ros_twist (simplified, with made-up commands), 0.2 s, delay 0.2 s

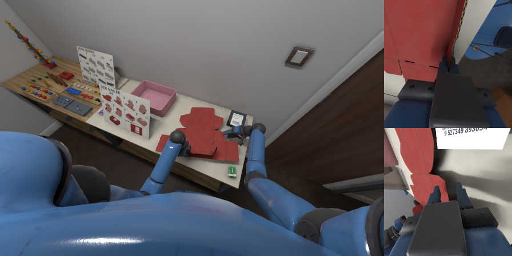R 583 -164 57, 18 63 -75, -2 -76 -64, 40. L 388 97 73, 2 -13 -99, -100 0 -2, 7. Base. Camera 99 10 848, 53 9 -84, 16 -99 0

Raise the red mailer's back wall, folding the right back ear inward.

right_twist: {linear: {x: 0.003, y: 0.037, z: 0.044}, angular: {x: 0.04, y: 0.01, z: -0.03}}
right_gripper: {position: 0.035}
left_twist: {linear: {x: -0.002, y: 0.000, z: -0.001}, angular: {x: 0.00, y: 0.00, z: 0.00}}
left_gripper: {position: 0.000}
cmd_vel: {linear: {x: 0.000, y: 0.000}, angular: {z: 0.00}}
